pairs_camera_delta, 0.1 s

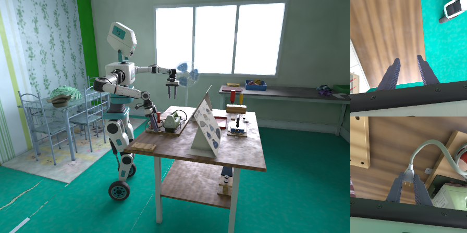R -136 91 1601, 29 92 26, 16 -31 94, 26. L -28 -198 2250, -1 95 33, -96 -10 26, 46. Base. Camera 679, 0 -95 -32

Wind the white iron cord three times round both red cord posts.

R: position x=-16 y=+8 z=-29 rotation rx=+0.0 ry=+5.5 rz=+1.8 grip=-26 | L: position x=+0 y=+0 z=+0 | base forward=+0 left=+0 turn_left=+0.0
